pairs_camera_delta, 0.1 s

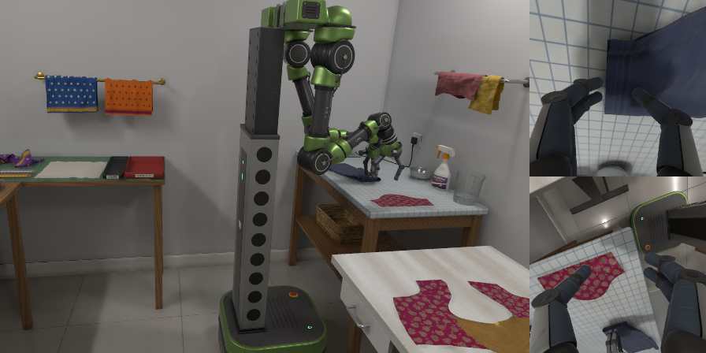R 512 -3 1725, -11 95 28, -99 -11 -2, 75, tips 0 -47 145, 12 45 146, -12 45 147. L 553 -17 2151, -7 95 32, -28 -32 90, 41, tips 0 30 145, 12 -29 147, -12 -29 147. Base. Camera 1478, 6 -95 -30

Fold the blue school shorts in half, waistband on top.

R: position x=+0 y=+0 z=+0 grip=+1 thumb thumb_x=+0 thumb_y=+0 thumb_z=+0 index index_x=+0 index_y=+1 index_z=+0 middle middle_x=+0 middle_y=+1 middle_z=+0 | L: position x=-1 y=+12 z=+5 rotation rx=+0.0 ry=+0.0 rz=+0.0 grip=+1 thumb thumb_x=+0 thumb_y=+1 thumb_z=+0 index index_x=+0 index_y=+0 index_z=+0 middle middle_x=+0 middle_y=+0 middle_z=+0 | base forward=+0 left=+0 turn_left=+0.0
